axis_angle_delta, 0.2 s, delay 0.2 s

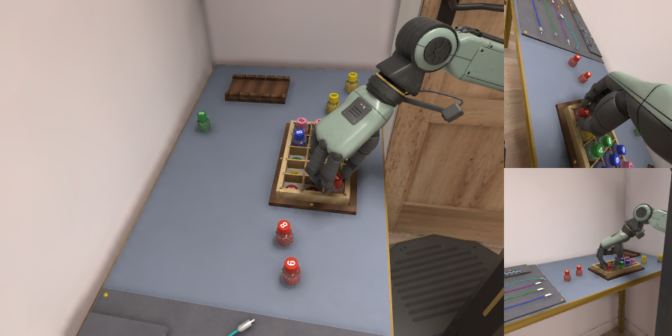R 97 376 56, 12 10 -99, -31 95 6, 26, tips 20 33 148, 31 79 150, 8 78 150, -14 49 77. Base. Camera -350 592 574, 70 -9 -71, -21 -97 -8

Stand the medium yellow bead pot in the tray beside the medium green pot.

position: 2.0 -1.0 2.8; gripper: 2.6; thumb: 0.0 0.0 0.0; index: 0.0 0.0 0.0; middle: 0.0 0.0 0.0; ring: 0.0 -0.1 0.3
base: 0.0 0.0 0.0
